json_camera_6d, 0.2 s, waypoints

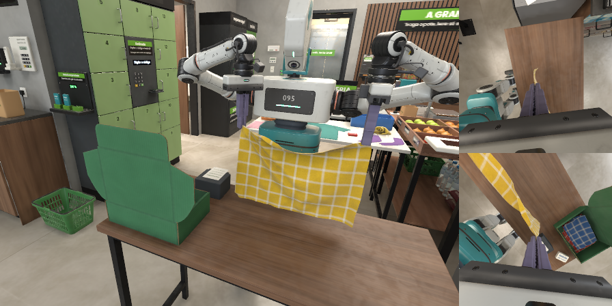R 43 -101 871, -2 93 37, -93 11 -34, 2. L 402 -36 727, -2 93 36, -40 32 -86, 2. Base. Camera 558, 2 -93 -36
{"right": {"position": [0.043, -0.101, 0.871], "rotation": [0.362, 0.348, -0.865, -0.932, 0.115, -0.344], "gripper": 0.002}, "left": {"position": [0.402, -0.036, 0.727], "rotation": [0.917, 0.161, -0.364, -0.398, 0.324, -0.858], "gripper": 0.002}, "base": [0.000, 0.000, 0.000]}

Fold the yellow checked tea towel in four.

{"right": {"position": [0.042, -0.099, 0.877], "rotation": [0.354, 0.348, -0.868, -0.935, 0.113, -0.336], "gripper": 0.002}, "left": {"position": [0.408, -0.032, 0.729], "rotation": [0.914, 0.163, -0.370, -0.404, 0.323, -0.856], "gripper": 0.001}, "base": [0.000, 0.000, 0.000]}
